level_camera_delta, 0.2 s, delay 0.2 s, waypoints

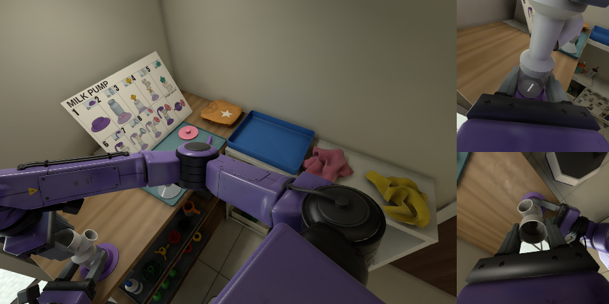R -360 478 154, 0 100 2, 44 1 -90, 50. L -362 600 152, 0 33 95, 100 0 0, 53. Base. Camera 1402, 0 76 66, 100 0 0

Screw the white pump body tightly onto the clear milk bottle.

R500501500500501500488 L500500500500501500487 B500500500
